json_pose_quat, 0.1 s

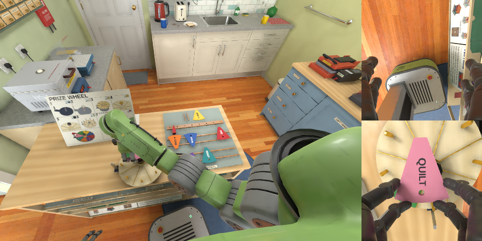R 459 118 968, 0 -1 -100, -97 24 0, 61, tips 19 -38 147, 18 39 146, -18 26 146, -18 -25 146. L 164 427 685, 0 0 -100, 95 -30 0, 126, tips 18 74 147, 18 -74 147, -18 -74 147, -18 74 147. Base. Head -20 52. Camera 103 10 1614, 58 -23 -79, -34 -94 2
{"right": {"position": [0.459, 0.118, 0.968], "rotation": [0.006, 0.616, -0.787, 0.003], "gripper": 0.061, "thumb": [0.019, -0.038, 0.147], "index": [0.018, 0.039, 0.146], "middle": [-0.018, 0.026, 0.146], "ring": [-0.018, -0.025, 0.146]}, "left": {"position": [0.164, 0.427, 0.685], "rotation": [0.001, 0.808, 0.589, 0.002], "gripper": 0.126, "thumb": [0.018, 0.074, 0.147], "index": [0.018, -0.074, 0.147], "middle": [-0.018, -0.074, 0.147], "ring": [-0.018, 0.074, 0.147]}, "base": [0.000, 0.000, 0.000], "head": [-0.348, 0.910]}

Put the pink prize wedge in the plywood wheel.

{"right": {"position": [0.455, 0.172, 0.964], "rotation": [0.001, 0.646, -0.764, 0.000], "gripper": 0.046, "thumb": [0.018, -0.021, 0.143], "index": [0.019, 0.014, 0.141], "middle": [-0.017, 0.020, 0.144], "ring": [-0.017, -0.020, 0.145]}}
